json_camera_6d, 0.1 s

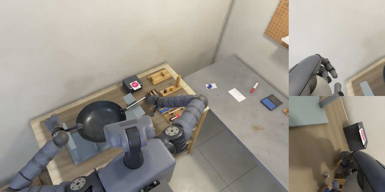R 77 64 1794, 25 31 92, -78 -50 38, 7, tips 18 31 107, 18 63 108, 6 44 74, -10 40 66, -21 39 59. L -470 154 1303, -24 28 93, 48 87 -14, 4, tips 18 -33 106, 18 -61 107, 7 -43 74, -10 -40 66, -21 -39 60. Base. Camera 1478, 2 -62 -78
{"right": {"position": [0.077, 0.064, 1.794], "rotation": [-0.571, 0.812, -0.118, -0.782, -0.496, 0.377], "gripper": 0.007, "thumb": [0.018, 0.031, 0.107], "index": [0.018, 0.063, 0.108], "middle": [0.006, 0.044, 0.074], "ring": [-0.010, 0.040, 0.066], "little": [-0.021, 0.039, 0.059]}, "left": {"position": [-0.470, 0.154, 1.303], "rotation": [0.844, -0.412, 0.344, 0.478, 0.868, -0.135], "gripper": 0.004, "thumb": [0.018, -0.033, 0.106], "index": [0.018, -0.061, 0.107], "middle": [0.007, -0.043, 0.074], "ring": [-0.010, -0.040, 0.066], "little": [-0.021, -0.039, 0.060]}, "base": [0.000, 0.000, 0.000]}

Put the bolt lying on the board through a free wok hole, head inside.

{"right": {"position": [0.077, 0.065, 1.795], "rotation": [-0.571, 0.812, -0.117, -0.783, -0.496, 0.376], "gripper": 0.008, "thumb": [0.018, 0.031, 0.107], "index": [0.018, 0.063, 0.108], "middle": [0.006, 0.043, 0.074], "ring": [-0.010, 0.040, 0.066], "little": [-0.021, 0.039, 0.059]}, "left": {"position": [-0.470, 0.154, 1.303], "rotation": [0.844, -0.412, 0.344, 0.478, 0.868, -0.135], "gripper": 0.004, "thumb": [0.018, -0.033, 0.106], "index": [0.018, -0.061, 0.107], "middle": [0.007, -0.043, 0.073], "ring": [-0.010, -0.040, 0.065], "little": [-0.021, -0.039, 0.060]}, "base": [0.000, 0.000, 0.000]}
